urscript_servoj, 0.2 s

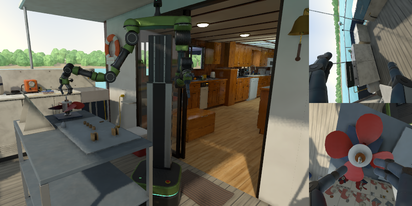R joints 65 25 84 -24 -76 -145, 281 -771 206, -2 0 -100, 20 98 0, 57, tips 0 -37 136, 12 36 137, -12 37 137. L joints 13 -14 140 0 -98 0, 495 312 332, 91 20 -37, -36 -8 -93, 126, tips 0 75 145, 12 -74 147, -12 -74 147. Torso joints 798. Base. Camera 1697 360 456, -96 -22 -20, -23 97 0
servoj([1.1430, 0.4339, 1.4592, -0.4183, -1.3268, -2.5371]) # right
rq_move(140) # right
set_thumb([0.000, -0.037, 0.136]) # right
set_index([0.012, 0.036, 0.137]) # right
set_middle([-0.012, 0.037, 0.137]) # right
servoj([0.2183, -0.2500, 2.4503, -0.0017, -1.7031, -0.0009]) # left
rq_move(0) # left
set_thumb([0.000, 0.075, 0.145]) # left
set_index([0.012, -0.074, 0.147]) # left
set_middle([-0.012, -0.074, 0.147]) # left
set_torso([0.798])
set_base([0.000, 0.000, 0.0000])

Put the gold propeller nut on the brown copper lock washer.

rq_move(15) # right
set_thumb([0.000, -0.072, 0.146]) # right
set_index([0.012, 0.068, 0.148]) # right
set_middle([-0.012, 0.068, 0.147]) # right
servoj([0.2190, -0.2498, 2.4502, -0.0007, -1.7037, -0.0010]) # left
set_base([0.000, 0.000, -0.0001])
